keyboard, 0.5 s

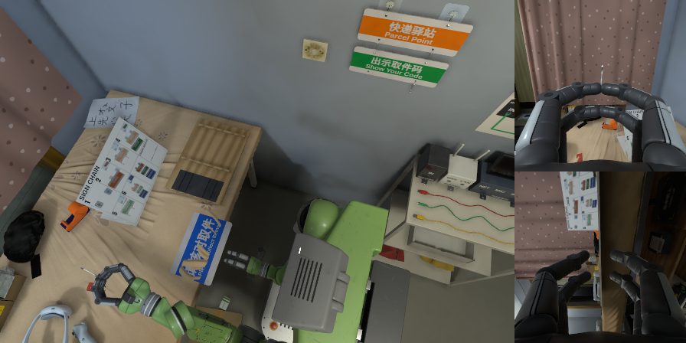R -225 1415 249, -94 0 33, 0 100 0, 29, tips 18 -23 147, 18 23 147, -18 23 146, -18 -23 146. L -501 879 106, -89 -19 42, 43 0 90, 0, tips 18 7 130, 18 -6 131, -18 -6 129, -18 6 130. Base. Camera 1416, -6 90 43, 100 7 0

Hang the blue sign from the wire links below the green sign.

R> a37 w18 q1 x12 thumb 0 7 0 index 0 -5 0 middle 0 -4 0 ring 0 5 0
